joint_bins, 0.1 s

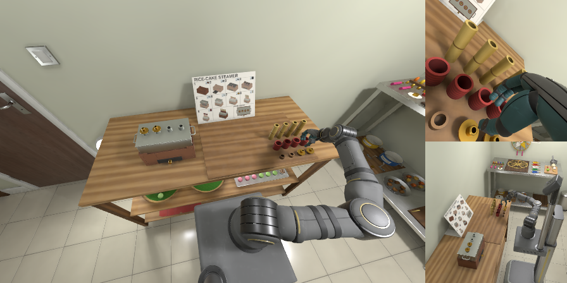R joints 110 85 90 84 -77 54 -13, 374 -439 110, 1 0 -100, 96 -27 0, 32, tips 13 17 105, 20 62 105, 6 61 105. Torso joints 565. Base. Camera 13 142 710, 61 -12 -78, -20 -98 0

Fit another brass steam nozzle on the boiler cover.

128 131 125 127 127 125 126 102 128 128 128 128 128 128 128 128 128 128 128 128 128
